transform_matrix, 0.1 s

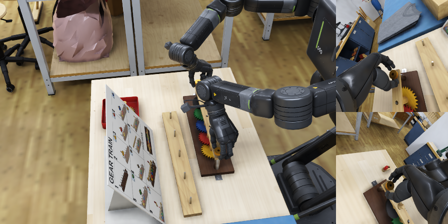R 479 -183 110, 0 0 -100, -87 -50 0, 36, tips 15 21 125, 24 72 125, 6 72 126, -10 40 66, -22 39 59. L 481 188 109, 1 0 -100, 34 -94 1, 36, tips 15 -21 124, 24 -72 125, 6 -73 125, -10 -40 66, -22 -39 59. Base. Camera 739 968 1084, -8 -71 -70, -99 13 -2
right matrix: 0.501 -0.865 -0.004 0.479 -0.865 -0.501 0.000 -0.183 -0.002 0.003 -1.000 0.110; gripper: 0.036; thumb: 0.015 0.021 0.125; index: 0.024 0.072 0.125; middle: 0.006 0.072 0.126; ring: -0.010 0.040 0.066; little: -0.022 0.039 0.059
left matrix: 0.940 0.340 0.007 0.481 0.340 -0.940 -0.003 0.188 0.005 0.005 -1.000 0.109; gripper: 0.036; thumb: 0.015 -0.021 0.124; index: 0.024 -0.072 0.125; middle: 0.006 -0.073 0.125; ring: -0.010 -0.040 0.066; little: -0.022 -0.039 0.059
base: 0.000 0.000 0.000

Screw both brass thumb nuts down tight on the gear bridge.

right matrix: 0.501 -0.865 -0.002 0.480 -0.865 -0.501 -0.002 -0.183 0.001 0.003 -1.000 0.110; gripper: 0.034; thumb: 0.015 0.024 0.125; index: 0.024 0.070 0.125; middle: 0.006 0.070 0.126; ring: -0.010 0.040 0.065
left matrix: 0.940 0.340 0.006 0.481 0.340 -0.940 -0.003 0.187 0.004 0.004 -1.000 0.109; gripper: 0.035; thumb: 0.015 -0.023 0.124; index: 0.024 -0.071 0.125; middle: 0.006 -0.071 0.125; ring: -0.010 -0.041 0.066; little: -0.021 -0.039 0.059
